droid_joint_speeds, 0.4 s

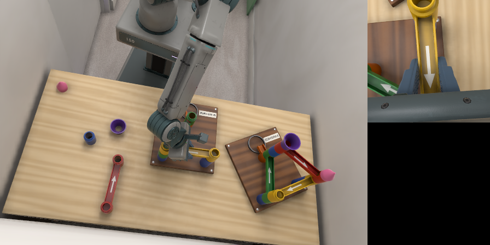R joints -45 44 -35 101 66 60 52, 530 287 895, -10 47 -88, 98 20 0, 25. Torso joints 512. Base. Camera 818 200 1769, -40 4 -92, -30 94 17

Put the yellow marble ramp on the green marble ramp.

[0.02, 0.03, 0.02, 0.00, 0.02, -0.02, -0.02, 0.86, 0.000, 0.000, 0.000, 0.000]
